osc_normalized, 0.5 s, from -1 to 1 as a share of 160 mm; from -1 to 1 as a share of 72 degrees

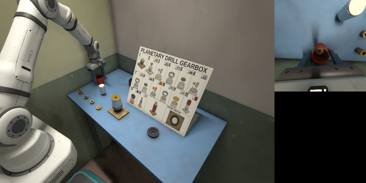R 610 185 45, 0 0 -100, -100 8 0, 66. Base. Camera 35 -482 593, 66 42 -63, 51 -86 -3

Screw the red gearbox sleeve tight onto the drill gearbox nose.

[0.001, -0.002, -0.013, 0.000, 0.000, 0.000, 0.06, 0.000, 0.000, 0.000]
